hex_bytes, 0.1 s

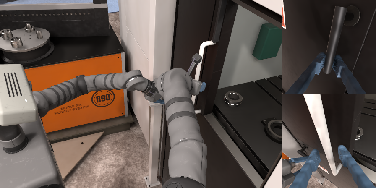R 203 573 741, 44 55 71, 85 0 -53, 42. L 165 778 874, 79 59 12, 57 -80 17, 16. Camera 1874, 0 64 77, 100 1 0

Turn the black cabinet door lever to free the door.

8038008097F980680BAA1801800800800800800DEE
